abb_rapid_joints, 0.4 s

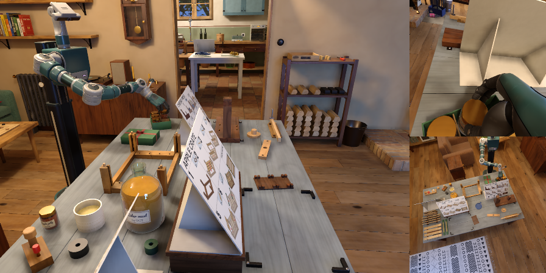R joints 65 2 -86 81 26 -68 102, 572 226 99, 6 38 -92, 99 -13 2, 42, tips 15 17 124, 24 74 125, 6 75 125, -10 43 56, -22 41 51. Torso joints 689. Base. Camera 1496 -1245 656, -36 84 -40, 92 39 -1
MoveAbsJ [65.3,2.1,-86.5,81.2,25.6,-68.5,101.9], vmax, fine, tool0;
g_MoveTo 41.8;
Set_thumb [15.0,17.5,124.4];
Set_index [23.7,73.8,125.2];
Set_middle [6.2,74.6,125.4];
Set_ring [-10.1,43.2,55.8];
Set_little [-21.8,41.4,50.7];
Set_torso [688.9];
Set_base [0.0,0.0,0.0];

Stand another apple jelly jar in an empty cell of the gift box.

MoveAbsJ [64.3,2.0,-86.8,80.3,24.7,-67.5,102.1], vmax, fine, tool0;
g_MoveTo 27.2;
Set_thumb [17.1,38.5,120.4];
Set_index [22.9,62.8,123.3];
Set_middle [6.2,64.6,122.0];
Set_ring [-10.2,43.5,55.6];
Set_little [-21.4,41.4,50.7];
